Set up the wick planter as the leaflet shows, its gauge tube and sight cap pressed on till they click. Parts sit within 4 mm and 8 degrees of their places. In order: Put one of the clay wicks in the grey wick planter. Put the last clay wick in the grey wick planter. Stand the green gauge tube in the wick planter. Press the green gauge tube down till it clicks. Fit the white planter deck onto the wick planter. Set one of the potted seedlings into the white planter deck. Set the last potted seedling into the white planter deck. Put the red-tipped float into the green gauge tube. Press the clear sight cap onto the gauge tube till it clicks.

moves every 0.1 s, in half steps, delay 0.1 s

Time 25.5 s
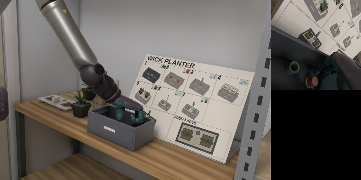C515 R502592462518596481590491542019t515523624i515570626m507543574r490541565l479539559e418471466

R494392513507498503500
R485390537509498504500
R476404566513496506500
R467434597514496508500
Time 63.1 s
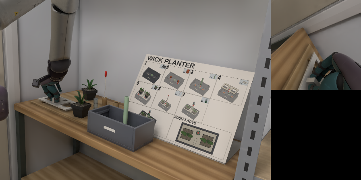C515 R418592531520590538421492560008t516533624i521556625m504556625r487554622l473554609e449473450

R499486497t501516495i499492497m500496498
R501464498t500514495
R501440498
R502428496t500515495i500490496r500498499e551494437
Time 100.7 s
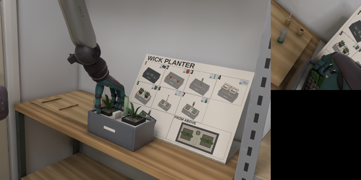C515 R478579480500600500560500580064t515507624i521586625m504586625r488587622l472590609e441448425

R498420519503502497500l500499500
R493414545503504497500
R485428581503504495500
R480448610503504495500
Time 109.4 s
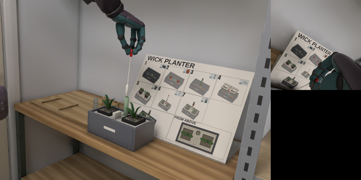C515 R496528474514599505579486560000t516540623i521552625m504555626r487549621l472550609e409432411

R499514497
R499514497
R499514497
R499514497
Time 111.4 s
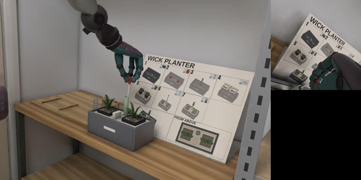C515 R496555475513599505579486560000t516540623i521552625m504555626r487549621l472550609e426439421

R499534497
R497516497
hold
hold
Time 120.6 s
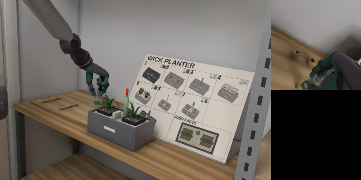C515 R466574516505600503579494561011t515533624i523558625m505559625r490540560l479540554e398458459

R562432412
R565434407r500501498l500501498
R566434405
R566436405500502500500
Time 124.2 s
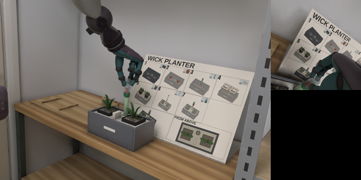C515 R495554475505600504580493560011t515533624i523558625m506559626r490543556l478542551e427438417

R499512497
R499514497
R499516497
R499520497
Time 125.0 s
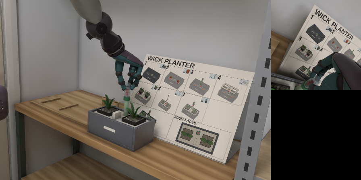C515 R495558475505600505580493560011t514533624i523558625m506559626r490543556l478542551e430439418

R498520499
R496520498
R499498497
R499498497t503519494m500491496
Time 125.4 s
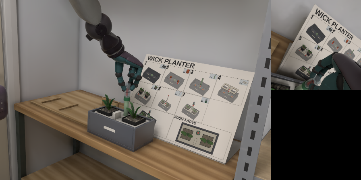C515 R495558475506600505580492560011t514533624i523558625m506559625r490543556l478542551e431440418

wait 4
R499498497
hold
hold
hold
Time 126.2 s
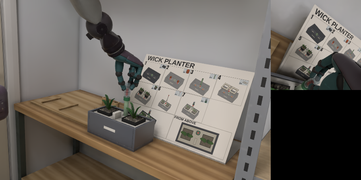C515 R495558475505600504580493560012t515532624i524559626m506559625r490543556l478542551e430439418

Rt501512496i499494498m500495498
R498502499t500502500i500499500m500499500
Rt500498500i500502500m500502500
Rt500496500i500504500m500504500
Rt500493500i500509500m500508500r500499501l500499501
Rt500480500i500521500m500521500r500499502
Rt500475500i500525500m500526500r500498506l501498505
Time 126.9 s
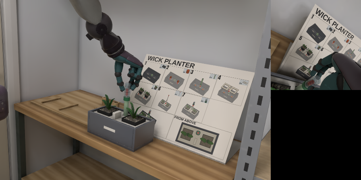C515 R495558475505600504580493560033t515522625i524570626m506570626r490542557l478541551e430440418

Rt500481500i500520500r500499504l501499503
Rr500499507l501499506
hold
Rr500499503l500499504
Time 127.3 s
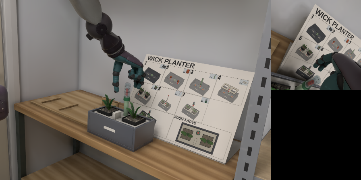C515 R495558475505600504580493560071t515504625i524590626m506590625r490541564l479539558e430440418

Rr500500502
Rr500500501
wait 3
R499490497
R499466497
R491440491
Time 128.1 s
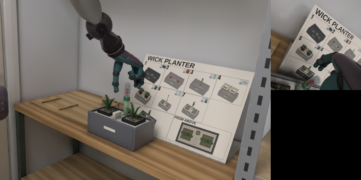C515 R495557475505600504580493560072t515503625i524590626m506590625r490540566l478539560e429439418

R474418479
R452416460
R430428441
R421446433
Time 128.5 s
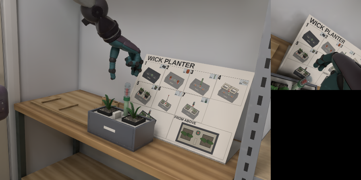C515 R489544470505600505580493560072t515503625i524590626m506590625r490540566l478539560e414433411

R424462436
R440474448
R464486468
hold
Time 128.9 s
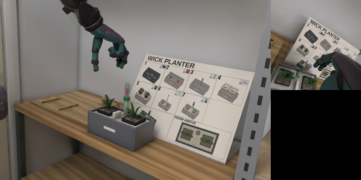C515 R478538461505600505580493560072t515503625i524590626m506590625r490540566l478539560e402430401

hold
hold
hold
hold
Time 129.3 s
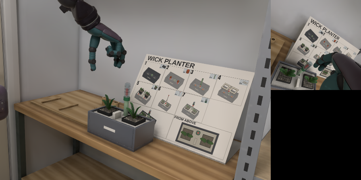C515 R478538461505600505580493560072t515503625i524590626m506590625r490540566l478539560e401430400

hold
hold
hold
hold
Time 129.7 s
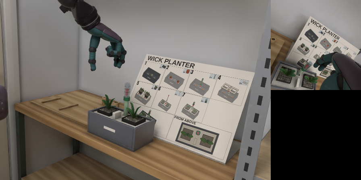C515 R478538461505600504580493560072t515503625i524590626m506590625r490540566l478539560e402430400

hold
hold
hold
hold
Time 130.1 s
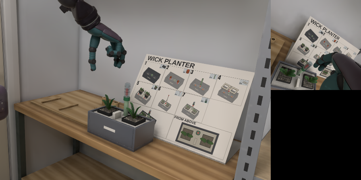C515 R478538461505600504580493560072t515503625i524590626m506590625r490540566l478539560e402430400

done
